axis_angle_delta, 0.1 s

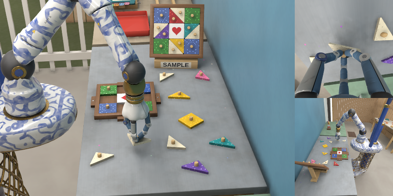R 448 -125 63, 0 1 -100, 72 -69 0, 7, tips 0 -11 146, 10 5 146, -11 6 146. Base. Camera 432 -1361 991, 4 85 -53, 100 -6 -2

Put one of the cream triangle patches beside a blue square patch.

position: -1.1 5.3 0.7; rotation: -0.02 0.12 -0.99 4.0; gripper: 1.2; thumb: 0.0 1.9 -1.2; index: -2.5 -1.4 -1.9; middle: 2.4 -1.4 -1.8
base: 0.0 0.0 0.0
